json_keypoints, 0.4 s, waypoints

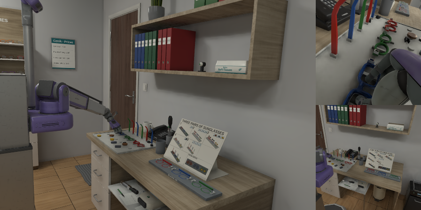R 694 381 23, 42 -1 -91, -2 -100 0, 14, tips 15 25 122, 15 70 123, 6 37 87, -9 31 78, -18 32 70. Base. Camera -260 -1534 618, 57 81 -15, 82 -57 4
{"arm": {"points": [643.5, 381.3, 132.1, 693.9, 397.3, 23.1, 693.2, 363.8, 23.0], "thumb": [15.3, 24.8, 121.7], "index": [15.2, 70.0, 122.8], "middle": [6.0, 36.7, 87.0], "ring": [-8.7, 31.1, 78.3], "little": [-18.3, 32.4, 70.3]}, "base": [0.0, 0.0, 0.000]}

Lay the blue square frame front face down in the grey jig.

{"arm": {"points": [643.6, 381.3, 132.0, 693.9, 392.3, 23.0, 693.4, 368.7, 22.9], "thumb": [14.6, 31.7, 121.8], "index": [15.2, 62.7, 121.9], "middle": [6.0, 36.6, 87.0], "ring": [-9.1, 31.2, 78.3], "little": [-17.9, 32.2, 70.1]}, "base": [0.2, -0.1, 0.000]}
